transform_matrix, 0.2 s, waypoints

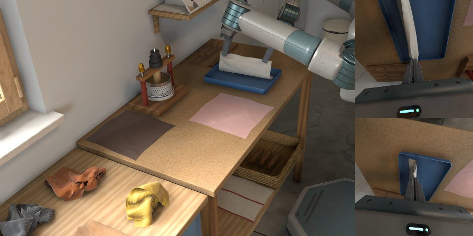R 506 -121 109, 41 -10 -91, 0 99 -11, 2. L 710 -122 106, 31 -10 -95, 0 99 -10, 2. Base. Camera -173 1593 990, 48 -69 -54, -85 -53 -7
right matrix: -0.914 0.002 0.406 0.506 -0.043 0.994 -0.102 -0.121 -0.403 -0.111 -0.908 0.109; gripper: 0.002
left matrix: -0.951 0.005 0.309 0.710 -0.028 0.995 -0.100 -0.122 -0.308 -0.104 -0.946 0.106; gripper: 0.002
base: 0.000 0.000 0.000

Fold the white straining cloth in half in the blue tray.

right matrix: -0.914 0.002 0.407 0.506 -0.087 0.976 -0.199 -0.099 -0.397 -0.217 -0.892 0.092
left matrix: -0.952 0.005 0.306 0.709 -0.061 0.977 -0.205 -0.100 -0.300 -0.213 -0.930 0.089; gripper: 0.000
